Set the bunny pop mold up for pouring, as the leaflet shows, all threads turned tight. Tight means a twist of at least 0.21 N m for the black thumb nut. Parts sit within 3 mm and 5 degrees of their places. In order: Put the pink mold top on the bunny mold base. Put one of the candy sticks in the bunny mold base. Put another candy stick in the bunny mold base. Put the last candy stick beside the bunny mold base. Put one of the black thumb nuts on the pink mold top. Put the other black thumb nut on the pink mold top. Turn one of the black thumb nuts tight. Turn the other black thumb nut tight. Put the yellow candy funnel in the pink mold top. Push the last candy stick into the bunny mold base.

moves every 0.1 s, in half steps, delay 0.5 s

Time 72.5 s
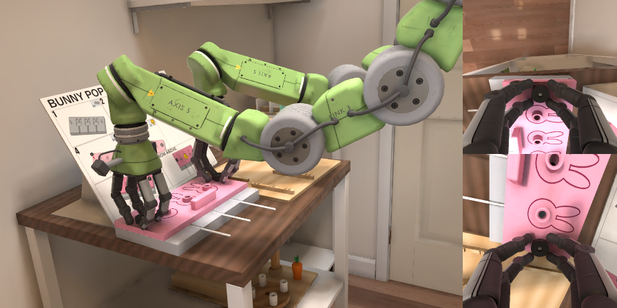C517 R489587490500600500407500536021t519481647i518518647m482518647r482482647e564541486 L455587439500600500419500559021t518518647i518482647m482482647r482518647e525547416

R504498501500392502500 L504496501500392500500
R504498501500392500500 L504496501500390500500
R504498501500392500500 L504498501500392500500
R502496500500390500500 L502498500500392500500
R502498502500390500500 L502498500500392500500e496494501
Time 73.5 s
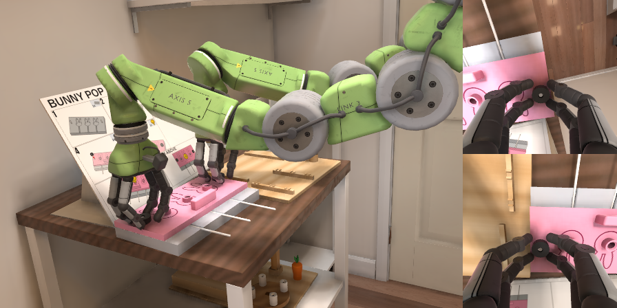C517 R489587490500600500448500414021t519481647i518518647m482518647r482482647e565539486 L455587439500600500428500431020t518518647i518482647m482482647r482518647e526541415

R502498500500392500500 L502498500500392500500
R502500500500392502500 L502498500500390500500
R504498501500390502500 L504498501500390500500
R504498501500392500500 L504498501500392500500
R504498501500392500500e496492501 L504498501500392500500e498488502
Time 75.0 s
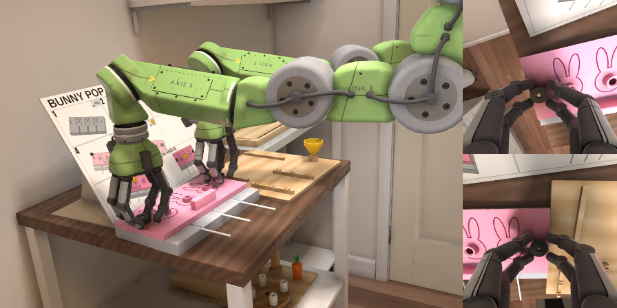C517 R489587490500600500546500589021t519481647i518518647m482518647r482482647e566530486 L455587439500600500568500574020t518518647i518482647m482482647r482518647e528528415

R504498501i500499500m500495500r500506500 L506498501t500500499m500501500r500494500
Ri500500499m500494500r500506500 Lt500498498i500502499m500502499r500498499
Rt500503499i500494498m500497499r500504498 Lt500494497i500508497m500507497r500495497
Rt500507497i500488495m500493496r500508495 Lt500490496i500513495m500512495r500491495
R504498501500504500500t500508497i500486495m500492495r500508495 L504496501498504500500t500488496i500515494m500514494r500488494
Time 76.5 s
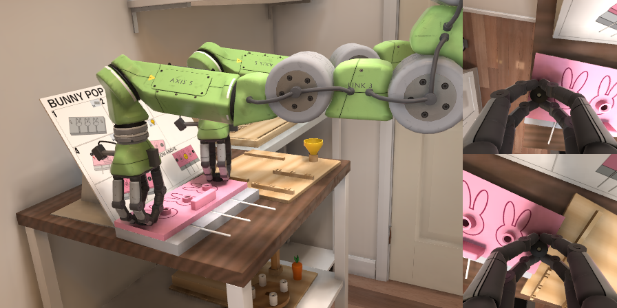C517 R489587490500600500526500596000t519491646i518507646m482506646r482493646e566529486 L455587439500600499551500586000t519505646i518490646m482493646r482506645e528528415

R504496503500618500500 L504496501500618500500
R504496503500618500500 L504496501500618500500
R504496503500618500500 L504496501500618500500
R504496503500618500500 L504496503500618500500
R504496503500618500500 L504496503500618500500
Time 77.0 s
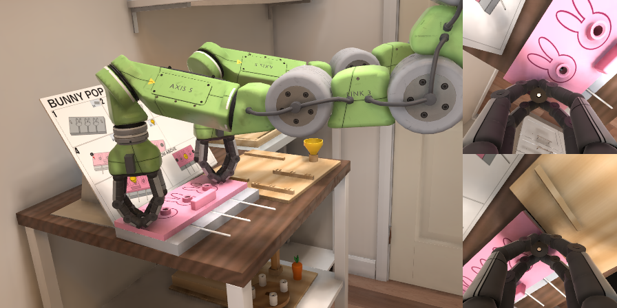C517 R489587490500600500598500518000t519492646i518506646m482506646r482493646e566533486 L455587439500600500600500491000t519504646i518490646m482494646r482506645e528533414

R504496503498618500500 L506496503500618500500
R506496503498618500500 L506496503500618500500
R506496503500620500500 L506496503500618498500
R506496503500618500500 L506496501500618500500
R506496503500618500500 L506496501500620500500
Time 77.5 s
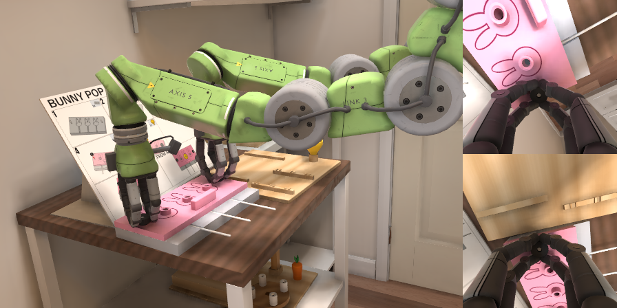C517 R488587490500600500560500420000t519492646i518506646m482506646r482494646e566536486 L454587439500600500536500407000t519504646i518491646m482494646r482506645e527537415

R506496503500618500500 L506496501498618500500
R506496503500618500500 L506496501500618500500
R506496503500618500500 L506496501500618500500
R506496503500614500500t500506497i500491496m500490496r500508496 L506496501500614500500m500511495
R506496503500596500500t500502499i500497499m500497499r500503499 L506494501500596500500t499497498i500506497m500504497r500495497
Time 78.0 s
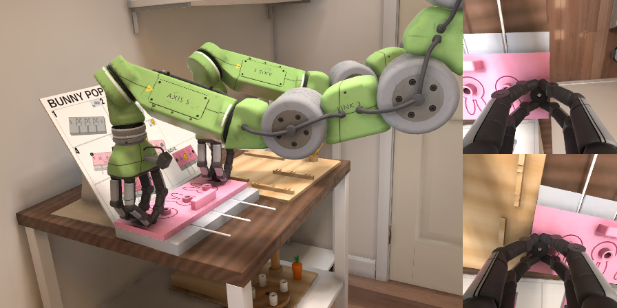C517 R488587490500600500463500407000t519492646i518507646m482507646r482494646e565540486 L454587439501600500440500420000t519504646i518491646m482494646r482506645e526541415

R506496503500572500500t500499500i500501500m500501500r500499500 L506494501500570500500t499507500i500498499m500494500r500505500
R506496503500540500500t500498500i500501500m500501500r500499500 L504494501500538500500t499513501i500492501m500487502r500512502
Rt500498500i500502500m500502500r500498500 L504494501t499513501i500490501m500486502r500513502
Rt500497500m500502500r500498500 L504496501500502500500t499511501i500490502m500487502r500513502
R504498501t499494500i500506499m500506500r500493500 Lt500504500i500495501m500494501r500506500
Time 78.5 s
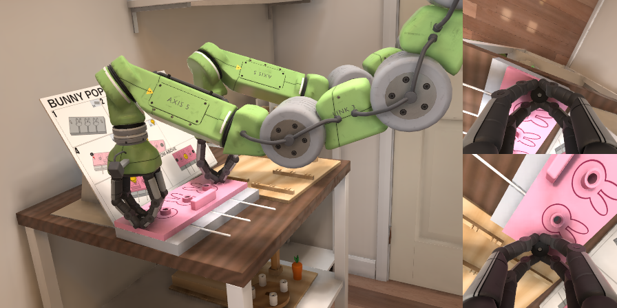C517 R488587490500600500400500502000t519493646i518507646m482507646r482494646e564542486 L454587439500600500404500529000t520504646i518491646m482496645r482505645e526544415

Rt499490500i500510499m500510500r500489500 Lt499500500i500499500m500499500r500501500
Rt499494500i500510499m500511500r500488500 Lt500498500
Ri500509499m500506500r500493500
R504498501500496500500i500502500m500502500r500498500 L504498501500496500500i500501500
R504498501500474500500i500499500m500499500r500501500 L504496501500474502500
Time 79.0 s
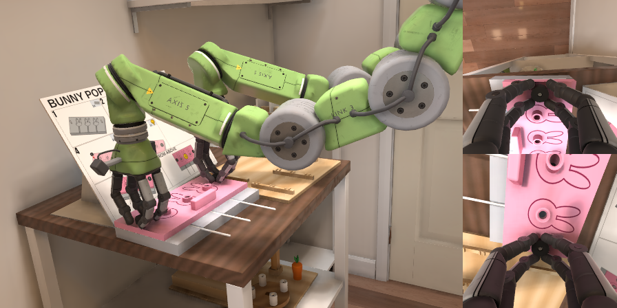C517 R489587490500600500407500536003t519490646i518510647m482509646r482492646e564542486 L455587439500600500419501559017t519517647i518484646m482485646r482515647e525545416

R504498501500448500500i500497501 L504496501500446502500
R502498500500420500500 L504498501500420500500
R502498500500398500500 L504498501502400500500
R504498501500390500500 L502498500500390502500
R504498501500388500500 L504498501500388500500
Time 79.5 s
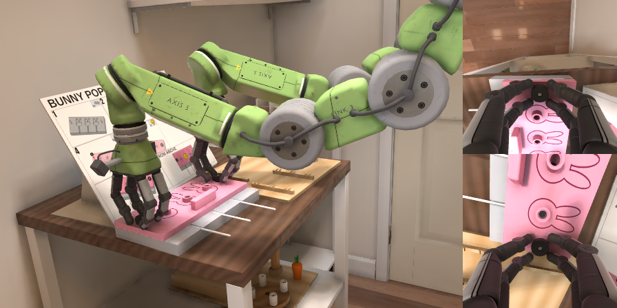C517 R489587490500600500406500535023t518482646i518521646m482519646r482481646e564542486 L455587439501600500419501558020t518518647i518481647m482482647r482518647e525545416

R504498503500388500500 L504498501500388500500
R502496502500388500500 L502498500500388500500
R502498500498390500500 L504498501500388500500e496492499
R504498501498388500500 L504496501500388500500
R504498501500388502500 L502496500500388502500
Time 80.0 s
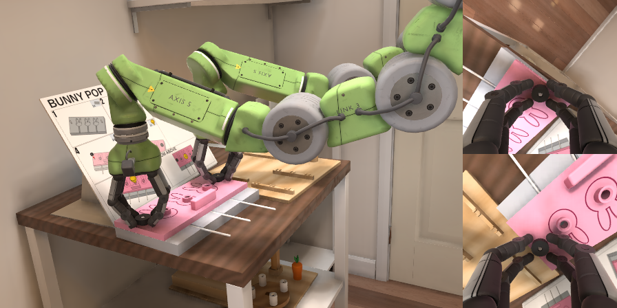C517 R489587490500600500409500459020t518482646i518518647m482518646r482482646e564541486 L455587439500600500401500484020t518518647i518482647m482482647r482518647e526542415

R504498501500388502500 L504498501500390500500
R504498501500390500500 L504498501500390500500
R502498500500390500500t500502500i500497500m500498500r500502500 L502498500500388500500t500497500i500503500m500503500r500497500
R502498500500388502500t500504500i500495500m500496500r500504500 L502498500500388502500t500495500i500505500m500505500r500495500
R504498501500392502500i500495500m500496500 L502498500500392502500t500495500i500505500m500505500r500494500
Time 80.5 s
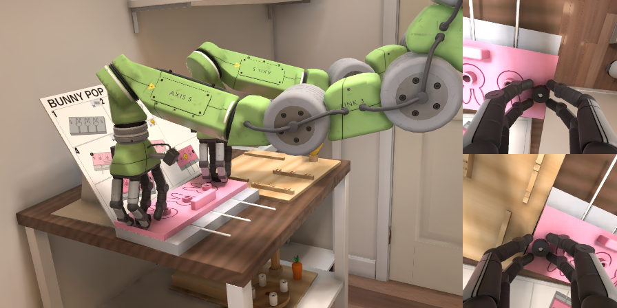C517 R488587490501600500492500400020t518482646i518518647m482518646r482482646e564538486 L455587439500600500467500406020t518518647i518482647m482482647r482518647e527539415

R504498501500410500500t500504500i500495500m500495500r500504500 L504498501502410500500t500495500i500505500m500505500r500494500
R504498501500432500500t500504500i500495500m500495500r500504500 L504498501502434500500t500495500i500505500m500505500r500494500
R504498501500464502500t500504500i500495500m500495500r500504500 L504498501500464500500t500495500i500505500m500505500r500499500
R504498501500488502500t500501500i500495500m500501500r500504500 Lt500495500i500505500m500506500
Rt500498500i500495500r500504500 L504498503500498500500t500499500i500506500m500501500
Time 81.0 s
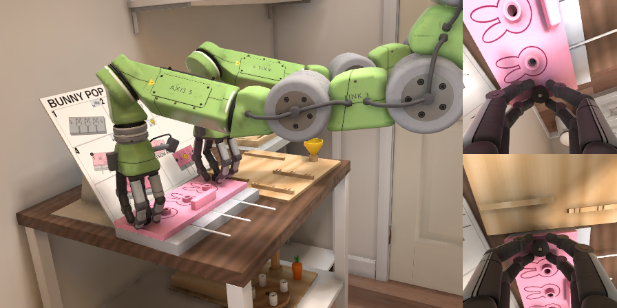C517 R488587490500600500583499444016t518484646i518516647m482517646r482483646e565535486 L455587439500600500566500425015t518515647i518484647m482484647r482516647e528533415

Rt500501500i500498499m500498499r500501500 Li500507499m500500499
Rt500505499i500494497m500492498r500505498 L504498501t500496498i500506497m500507497r500492497
R502498500500506500500t500508497i500489494m500487495r500510495 L504498501500506500500t500491496i500509495m500512495r500487495
R502498502500526500500t500509496i500487493m500485494r500513494 L504498501500526502500t500489495i500512493m500516493r500484493
R504498503500552500500t500506497i500490495m500488495r500510496 L504496503500552502500t500492497i500509496m500513495r500487495
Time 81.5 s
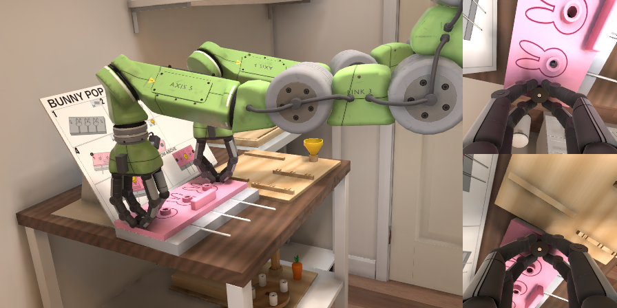C517 R489587490500600500600500494005t518488646i518509647m482512647r482488646e565534486 L455587439500600500595500468004t518509647i518489647m482489647r482511647e528531415

R502496502502580500500t500506498i500489496m500489496r500510496e496500501 L504496503500580500500t500495497i500508496m500510495r500491496e494518503
R502496502502602500500i500489496m500490496 L504496503500602500500t499494497i500511495m500511495r500491496
R504496503500610500500i500489495r500509496 L504496503500612500500t499493497i500512495m500512495r500489496
R504496503500612500500t500506497i500488494m500489495r500510496 L506496503498614500500t499492497i500513494r500489495
R504496503500612500500t500507497 L506496503498612502500
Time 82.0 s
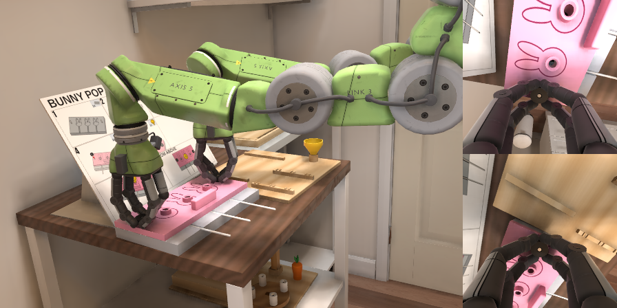C517 R489587490500600500599500485000t518492645i518506645m482509645r482491645e565534486 L455587439500600500592500460000t519506646i518493646m482491646r482509646e528531414

R504496503500612502500 L506496503500612500500m500512494
R504496503500612502500 L506496503500612500500r500488494
R504496503500612500500m500488495 L506496503500612500500
R504496503500612500500 L506496503500614500500
R504496503500612500500 L506496503500614500500
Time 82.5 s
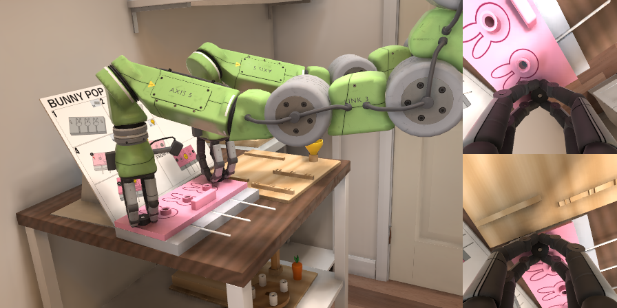C517 R488587490501600500548500412000t519492645i518505646m482508645r482493645e565536486 L454587439500600500524500403000t519505646i518493646m482493646r482507646e528536415

R504496503500612500500e494500501 L506496501500612502500e494520503
R504496503500612500500 L506496501500612502500
R506496503500612500500 L506496503500614500500
R506496503500608500500i500489495 L504496503500610500500m500510495r500489495
R506496503500590500500t500500499i500497498m500496498r500502498 L506496503500592500500t499499498i500505497m500503498r500496498
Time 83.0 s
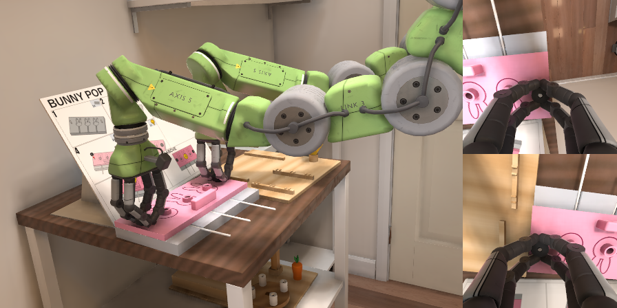C517 R488587490500600500447500415000t519493645i518505646m482507645r482493645e565540486 L455587439500600500427500432000t519505646i518493646m482495645r482507646e527540415

R506496503500568500500t500489501i500510500m500508500r500490500 L506494503500568500500t499512501i500492500m500490501r500508501
R506496503500538500500t499483501i500520501m500517501r500482501 L506494503500538500500t499520501i500483501m500480501r500517501
R504494503500510502500t499482502i500522502m500518501r500480502 L504494503500508502500t499520501i500481501m500479501r500518501
R504496503500484502500t500490501i500521502m500515501r500483502 L504496503500478502500t499516500i500483501m500484501r500514501
R504498501500462500500i500509501m500506501r500493501 L504498501500450500500t500505500i500493500m500493500r500506500
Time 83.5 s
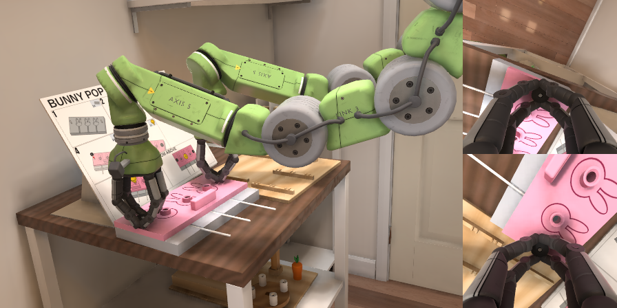C517 R488587490500600500400500504000t519494645i518504645m482507645r482494645e564541486 L455587439500600500405500530000t520504646i518493646m482496645r482507645e526544415

R502500500500442500500i500502500m500501500r500499500 L502498498500422500500t500499500i500499500m500499500
R502498498500430500500i500498500 L502500498502402500500t500497500
R504498499500424500500 L502498500502394500500e500490500
R504498501500424500500r500501500 L502496500500394500500
R503498505500424500500 L501498504500394500500
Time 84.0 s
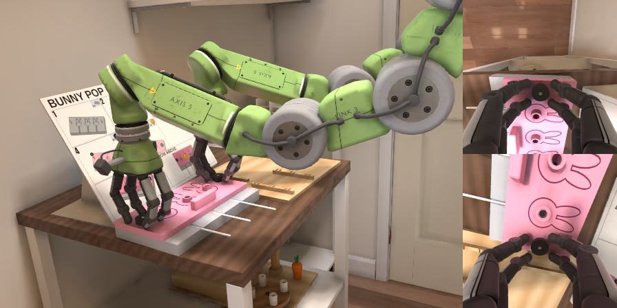C517 R489587490500600500405500530033t518475647i518524646m482524646r482476646e564542486 L455587440499600500415500552034t519526647i518476647m482476646r482524647e526545416

R499498506500424500500 L499500506500392500500
R495498505500422500500 L494498503500392500500
R491498507500422500500 L490496501500392500500
R487498504500424500500 L488496496500392502500e488486502
R488498500500426502500 L489498492500396502500
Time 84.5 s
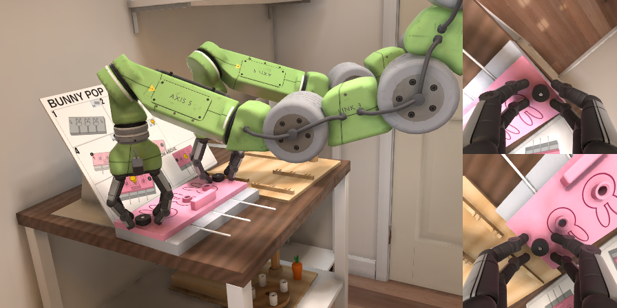C517 R489587490500600500406500467035t519475647i518526647m482525646r482475646e564540486 L455587439500600500406500466034t518525646i518475647m482475646r482525646e527541415

R492498497500438502500 L491498493502414502500
R497498495500454500500t500503500i500497500m500498500r500502500 L497496492502436500500t500498500i500503500m500502500r500498500
R500498498500474500500t500505500i500495500m500495500r500504500 L503498494500466500500t500495500i500505500m500504500r500496500
Rt500505500i500495500r500504500 L502498498500490500500m500504500
Rt500505500i500495500m500495500r500504500 Lt500495500i500505500m500504500r500496500
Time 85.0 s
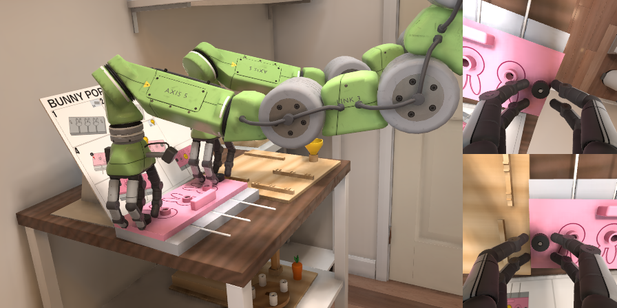C517 R486587491501600500452500412035t519475647i518525647m482525646r482475646e562536487 L452587440500600499480499402034t518525646i518475647m482475646r482525646e525536416

Rt500501500i500499500m500495500r500504500 Lt500501500i500501500m500504500r500496500
Rm500495500r500504500 Li500499500m500504500r500496500
Ri500500499m500495500r500504500 Lm500504500r500496500
Rm500495500r500504500 Lt500499500m500504501r500496501
Rm500495500r500504500 Lm500504500r500496500
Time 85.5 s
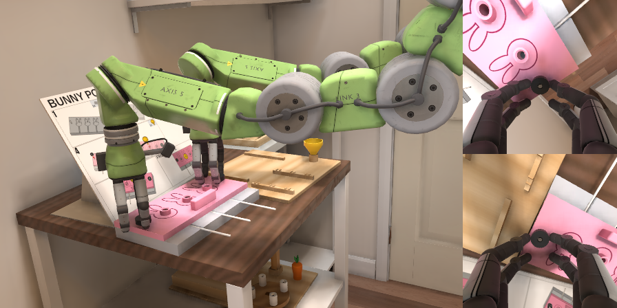C517 R484587490501600500487500401028t519479647i518522647m482522646r482478646e561534486 L450587438500600500529500404027t518522647i518478647m482478646r482522646e524534415

Rm500495500r500504500 Lm500505500r500495500
Rm500495500r500504500 Li500501500m500506500r500494500
Rm500495500r500504500 Lm500505500r500495500
Rm500495500r500504500 Lm500505500r500495500
Rm500495500r500504500 Lm500506500r500494500
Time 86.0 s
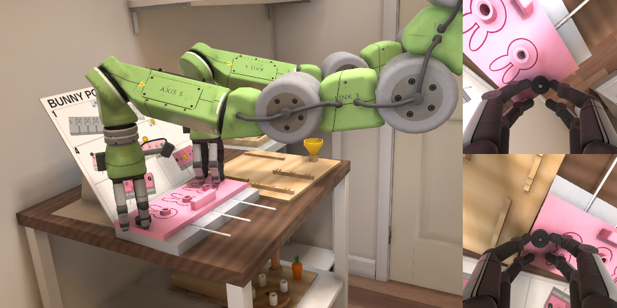C517 R484587490500600500487500401028t519479647i518523647m482516646r482483646e561534486 L450587438500600500529500404029t518523647i518478647m482483646r482518646e524534415

Rm500496500r500504500
Rr500504500 Lt500498499i500502499m500502499r500498499
Rr500505500 Lt500494498i500508498m500505497r500495497
Rt500504499i500497499m500496498r500503498 Li500507498
Rt500507498i500491498m500491496r500508496 Li500507498
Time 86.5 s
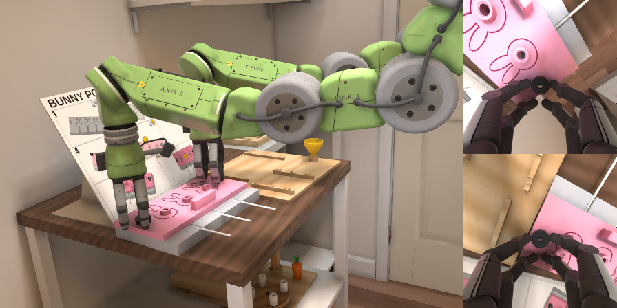C517 R484587490500600500487500401028t519479647i518523646m482509647r482488646e561534486 L450587438500600500529500404028t518522647i518478647m482489647r482511647e524534415

Rt500510497i500486496m500486493r500512494
Rt500510496m500486493r500512494 Lm500505498r500495498
Rt500510496i500487496r500513494 Li500507498
hold
Lt500494499
Li500508498m500506498r500494498
Rt500513496i500482494m500482491r500517492 Lt500492498i500511497m500509496r500491496
Rt500523490i500469485m500470480r500530482 Lt500486495i500520493m500518491r500482491
Rt500532482i500456473m500459466r500541468 Lt500478490i500530486m500527483r500473483
Rt500533482m500459466 Lt500477490i500532485m500528482r500472482
Lt500476489i500533484m500529481r500471481
L502496500500502500500t500473487i500536480m500533477r500467477
Lt500471485i500540477m500536474r500464474
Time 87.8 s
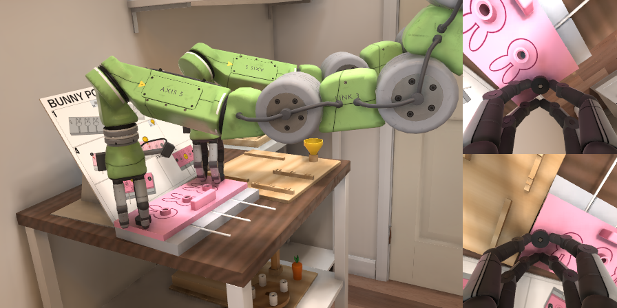C517 R484587491500600500487500401024t519481646i518521646m482504646r482493646e561535486 L450587438500600500529500404025t518520647i518480647m482494646r482506646e524534415

Lt500468482i500543472m500539469r500461469
Li500544472
L502496502500502502500r500460469
L500496502500506502500m500539469
L500496502500512500500
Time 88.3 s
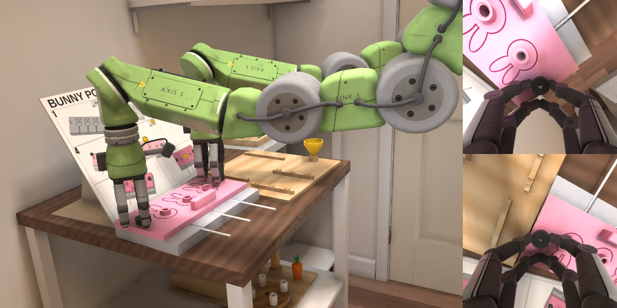C517 R484587491500600500487500401022t519482646i518520646m482503646r482494645e561535486 L451587438500600500528500404022t519519646i518481646m482495645r482505645e524534415

L499496504500520500500
L499496506500532500500
L501496508500542500500
L501496508500544502500
L501496508500546502500
L501496510500546500500
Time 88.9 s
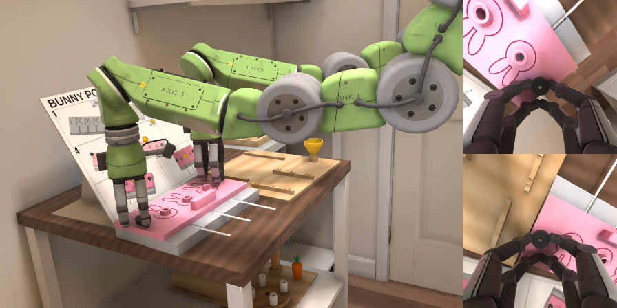C517 R484587491500600500487500401022t519482646i518520646m482503646r482494645e561535486 L451587438500600500523500403021t519518646i518482646m482496645r482505645e524534415

L501496510500546500500
L503496510500546500500
L503496510500546500500
L503496510500548500500
L503494510500546502500t498469483i501542473
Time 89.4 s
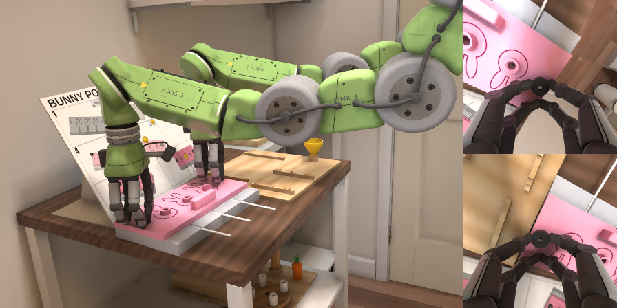C517 R484587491500600500487500401022t519482646i518520646m482503646r482494645e561535486 L451587439500600500492500400020t519518646i518482646m482496645r482505645e524536416

L503494508502534502500i501542473
L501496508502522500500i502542473
L501496508500518500500i502542473
L501494508500518500500i502542473
L501494508502518500500i502542473
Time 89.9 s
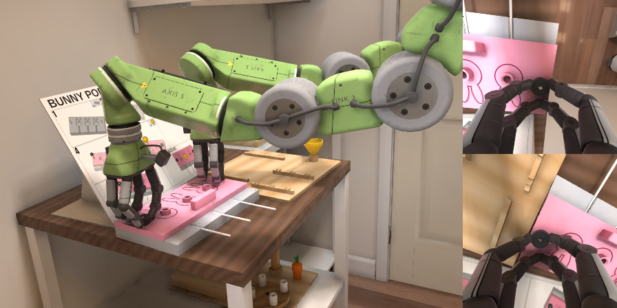C517 R484587491500600500487500401022t519482646i518520646m482503646r482494645e561535486 L452587441500600499447499415019t520518646i518483646m482496645r482505645e524537417

L501496508502516502500i502542473
R502496500 Li502542473
L503494506500504500500i502542473
Li502542474
Li502541474
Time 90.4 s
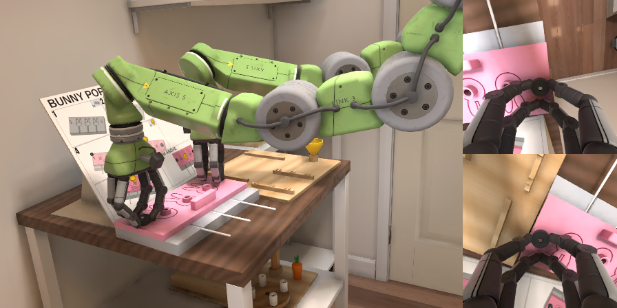C517 R484587491500600500487500401022t519482646i518520646m482503646r482494645e561535486 L452587441500600499430499429019t520518646i518483646m482496645r482505645e524538417

Li502541474
L505496505502504500500i502541474
L505496505502506500500i502541474
L505494505500514500500t499468483i503541474
L507496505500522500500i503541474
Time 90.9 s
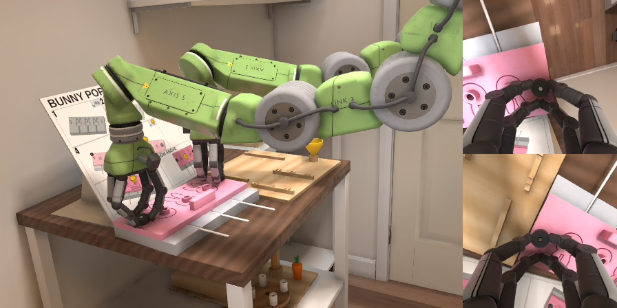C517 R484587491500600500487500401022t519482646i518520646m482503646r482494645e561535486 L452587442500600499425500434019t519518646i518483646m482496645r482505645e524538417

L509496507500534500500i503541474
L509496507500544500500i503541474
L511496508500548500500i503540474
Re496494501 L511496508500546500500i503540474e499514504
L509496507502530500500i503540474
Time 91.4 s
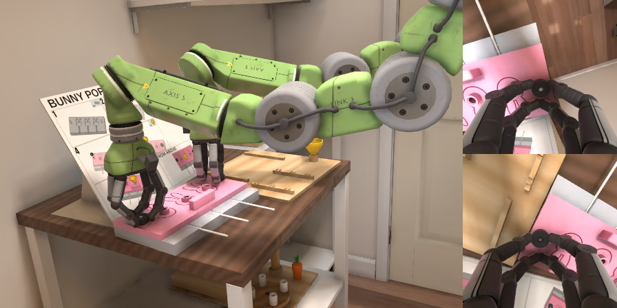C517 R484587491500600500487500401022t519482646i518520646m482503646r482494645e561535486 L452587442500600500420500439018t519518646i518484645m482496645r482505645e524538417

Lt499474485i500530480
hold
L506494513500502500500
L506494513
hold
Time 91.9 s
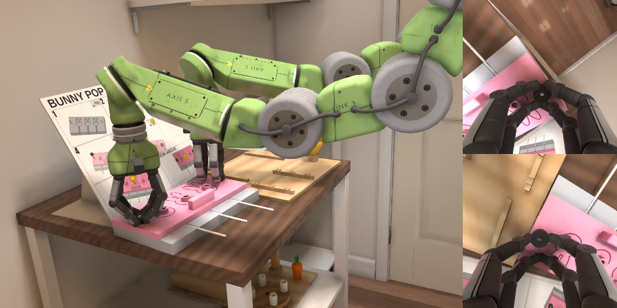C517 R484587491500600500487501401021t519482646i518519646m482503646r482494645e561534486 L453587442500600499404500472004t519513644i518493642m482496645r482505645e525541417

hold
R502496498500502502500
R502496498498506502500
R502496498498514502500
R502496500500520502500
R504496499500520502500
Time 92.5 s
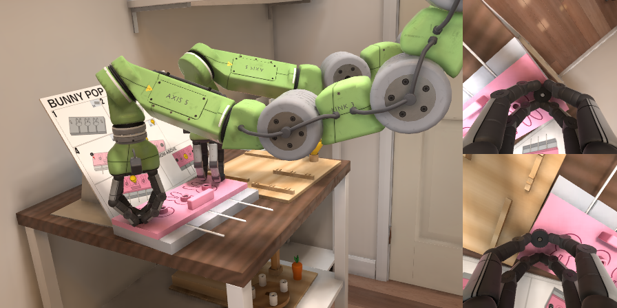C517 R484587491501600500487500401021t519482646i518519646m482503646r482494645e561534487 L453587442500600500403499475003t519513644i518494642m482496645r482505645e525541417

R504498501500494500500 L504498501500500500500
hold
Lt499473484i500530480m500541468r500459468
hold
hold
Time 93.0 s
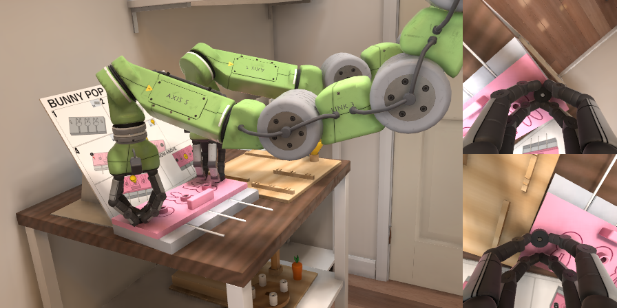C517 R484587491500600500478500402022t519481646i518519646m482503646r482494645e561535487 L453587442500600500403499475003t519513644i518494642m482496645r482505645e525541417

Rt500521491i501472487m500472483r500527484 Lt499485491i500530478m500541468r500458468
Rt500504499i500495499m500495498r500505498 Lt499486492
Rt500499500i500501500m500501500r500499500 Lt499514508i500493504m500498502r500501502
Rt500498500i500501500r500499500 Lt499509508r500500502
Ri500501499m500501499r500499499 Lt499508507r500499501
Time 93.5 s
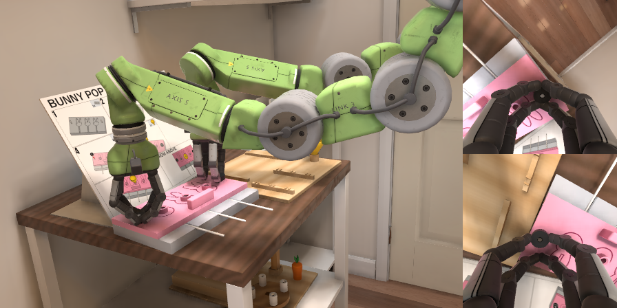C517 R484587491500600501481500402022t519482646i518519646m482503646r482494645e561535487 L453588442500600500403500475000t519501639i518496642m482497645r482504645e525541417

Rt500498499i500501499m500502499r500498499 Lt499504505
Rt500493500i500507500m500510500r500490500 Lt499502503
R502498500t500491500i500510501m500517501r500484501 Lt499503502i500504499m500504498r500493497
Rt500494500i500507501m500518501r500485501 Lt498492495i500522489m500522487r500476486
Rt500499500i500502500 Lt498482488i500537477m500536474r500462472
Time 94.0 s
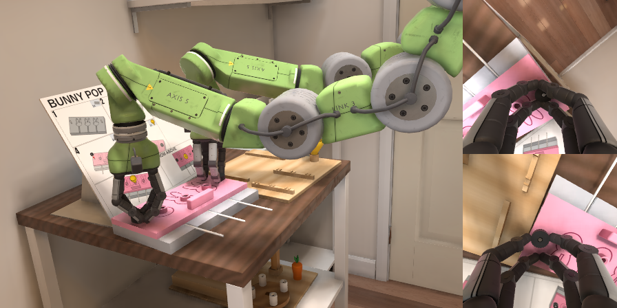C517 R484587491500600500481500402026t519479647i518522646m482505647r482492646e561535487 L453587442499600500403499475000t520503642i518493645m482497646r482506647e525541417

Rt500503500i500498500 Lt498477484i500541469m500541466r500456464
Ri500496500 Lt498477484i500540470r500457464
Rt500503500m500495500r500505500
R504498501498502500500t500504500i500495500r500505500
R504498503498508500500t500504500i500495500r500505500
